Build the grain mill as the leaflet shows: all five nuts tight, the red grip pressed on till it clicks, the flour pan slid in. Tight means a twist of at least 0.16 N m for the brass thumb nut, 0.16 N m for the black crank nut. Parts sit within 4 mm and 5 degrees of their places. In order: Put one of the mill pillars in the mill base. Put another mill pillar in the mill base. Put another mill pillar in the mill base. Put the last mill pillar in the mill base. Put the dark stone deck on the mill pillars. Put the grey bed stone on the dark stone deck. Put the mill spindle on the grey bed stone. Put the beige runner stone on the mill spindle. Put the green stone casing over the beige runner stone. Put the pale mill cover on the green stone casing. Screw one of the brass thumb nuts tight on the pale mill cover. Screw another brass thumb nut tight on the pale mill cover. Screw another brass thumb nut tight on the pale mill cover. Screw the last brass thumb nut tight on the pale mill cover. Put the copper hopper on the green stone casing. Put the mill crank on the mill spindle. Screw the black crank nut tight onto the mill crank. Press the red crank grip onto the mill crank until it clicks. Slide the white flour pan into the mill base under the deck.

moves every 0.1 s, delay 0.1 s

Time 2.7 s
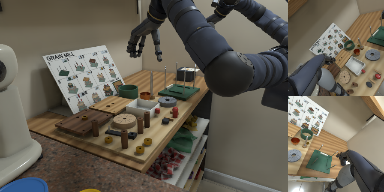C521 R574527508500600500435500576096t515488623i521606624m504606625r487607622l472604602e649494543 L502530433500600500565500424096t515512623i521394624m504394625r487393622l472396602e542526353

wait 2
Li501500500r500511501l500502501
Li502500500m501500500r500542494l502524507
Lm502500500r502564467l506554496
Li502500500r503552448l507562468
Lr502523454l504539454
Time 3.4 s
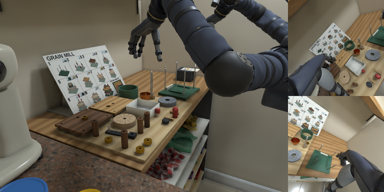C521 R574527508500600500435500576096t515488623i521606624m504606625r487607622l472604602e649494543 L502530433500600500565500424096t515512623i523395624m505394625r488436614l474422609e542526353

Lr501504475l502512462
hold
Rt500501500i500499500m500499500r500499500 Lr500500498
R501500499500501500500t500509501i500491501m500491500r500491500l500493504 L500494500500498500500r500500498l500500498e497500503
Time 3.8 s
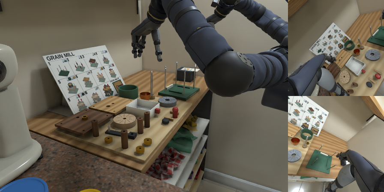C521 R574527508500600500435500576096t515488623i521606624m504606625r487607622l472604602e649494543 L502530433500600500565500424096t515512623i524395624m506394625r490460568l479461562e542526353

R502501498501502501500t500511501i500487501m500488500r500488500l500491505e503493497 L500485499500496500500t500499500i500501500m500501500e497492505
R503508497502502502500t500515501i500486501m500488500r500488500l501491504e505490495 L499473498500491500500t500497501i500503501m500502500e509467499
R504518496502503502500t500513500i500488500m500488500r500488500l501490504e505491495 L499462498500487500500t500492502i500506502m500504501r500499498l501500498e521444498
R508530497502505502500t500502500i500499500m500499500r500493500l500494502e502496498 L499457499500484500500t500494501i500505501m500505500r500499500l501500500e522443503
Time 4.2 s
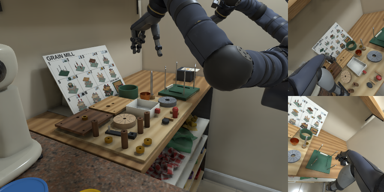C521 R574528507499600502437498577080t515499624i521593625m504595625r488595622l472596607e650491542 L501524432500600500570500429096t515511623i524396625m506395625r490460566l478461560e543520353

R512540500503508502500t500512500i500494500m500496500r500493500l500493502 L496462498500483500500i500504500m500505500e518454507
R517541505504512502500t500504500i500497500m500496500r500497500 L492474495500482500500t500496500i500509500m500511500r500500501
R522534509504516502500t500504500m500495500r500497500e501501501 L488486493501481500500t500495500i500504500m500505500
R527525513503518502500t500499500i500501500m500499500e507494499 L487496490501481501500t500488500i500510500m500511500
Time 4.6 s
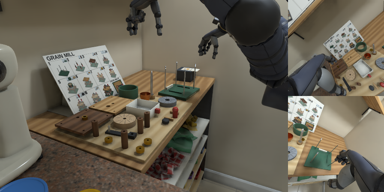C521 R579544507496600506447492584061t515511625i521585626m504589625r488586622l472587609e650492542 L500508431501600500586499449087t515505624i524403626m506402626r490459566l479461560e551499355

R530517515503518501500t501513499i500494500m500497500e512486495 L487504487500482501500t500489500i500510500m500511500
R532513517503518501500t500499500i500499500m500498500e513484494 L487509486500482500500t500489500m500512500
R531510518503519500500e514481492 L487512487500482500500t500489500i500510500m501512500
R530509519503519500500i500503500e515478487 L487514486499482500500t500490500i500510500m501512500
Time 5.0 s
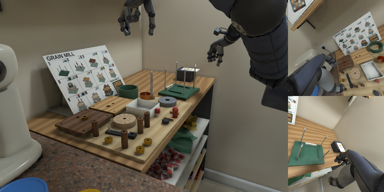C521 R592553514496599512471487595052t516517624i521582626m504585625r488585622l472587609e654487541 L494509426500600501597500475062t515492625i524415626m506415626r490459566l479461560e553496356

R530507519503518500500e515479487 L488514485499482500500t500490500i500511500m500505500
R531505519503518500500e514487493 L489514484500481500500t500498500i500506500m500505500
R531505519502519499500e513487492 L490515483500481501500t500497500
R531506520502519499500e513489493 L490517483500482501500i500502499m500503499
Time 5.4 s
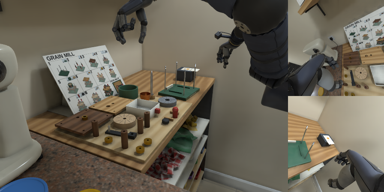C521 R605556523499599517499483599060t515509625i521584626m504585625r488585622l472587609e661479537 L488515419501600500600499502040t515481625i524427626m506425626r490459566l479461560e554495356

R531507519503518499500e511495499 L490518483500482500500t500490498i499506498m500505498r500500498l500500498
R531511519503518499500e509502505 L491520482499482499500t500497499i500502499m500502499r500501500l500500499
R531515520503518499500e506505508 L493521481499482500500t500499500i500498500m500499500l499500500
R530523520502518498500e500510511 L494523481500482500500t500503501m500498501r500500501l500500501
